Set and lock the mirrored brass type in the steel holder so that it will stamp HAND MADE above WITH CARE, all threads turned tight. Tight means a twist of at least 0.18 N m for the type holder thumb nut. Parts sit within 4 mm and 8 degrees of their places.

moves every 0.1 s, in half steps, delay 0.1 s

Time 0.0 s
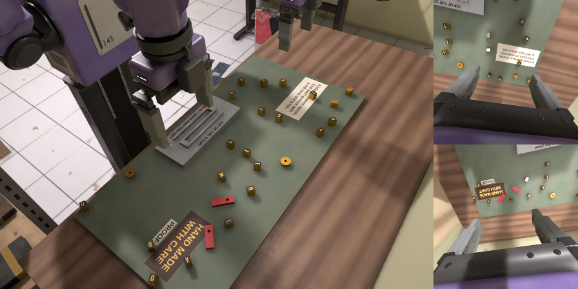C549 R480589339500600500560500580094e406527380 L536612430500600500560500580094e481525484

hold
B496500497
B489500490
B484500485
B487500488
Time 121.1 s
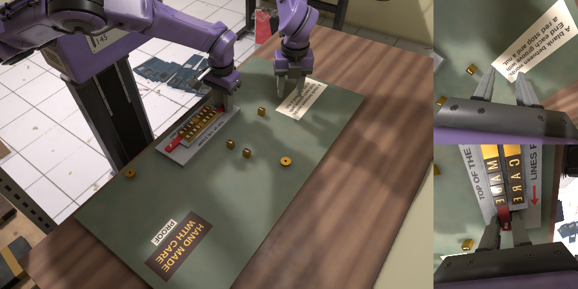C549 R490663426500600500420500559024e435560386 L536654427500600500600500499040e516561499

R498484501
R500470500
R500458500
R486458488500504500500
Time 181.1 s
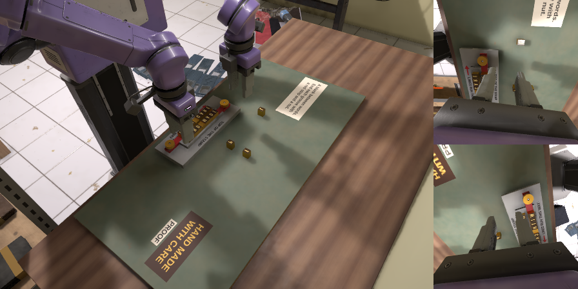C549 R466641380500600500429500571037e399540363 L502641418500600500571500429038e509549493

hold
hold
hold
hold
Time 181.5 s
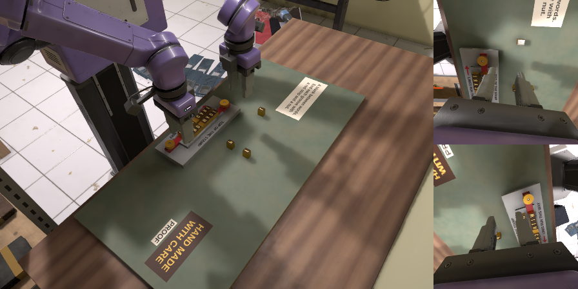C549 R466641380500600500429500571037e399540363 L502641418500600500571500429038e509549493

hold
hold
hold
hold
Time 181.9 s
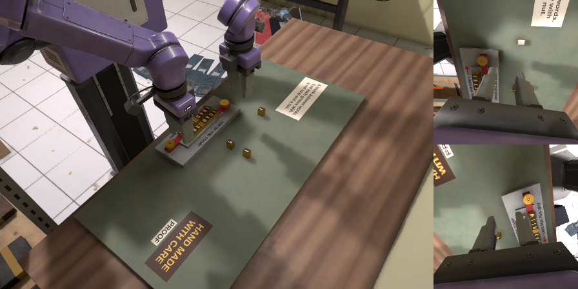C549 R466641380500600500429500571037e399540363 L502641418500600500571500429038e509549493

done
